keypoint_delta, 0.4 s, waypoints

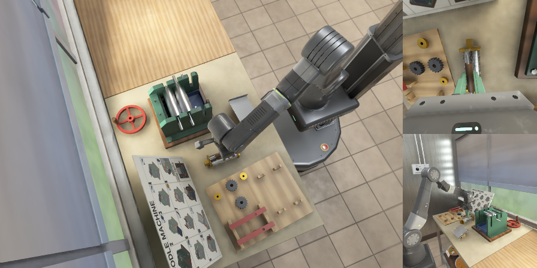R 54 1072 272, 6 99 -15, -37 16 92, 16. Base. Camera 1144, -3 95 31, 100 3 0

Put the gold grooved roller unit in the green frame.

R526353548470502510497497485
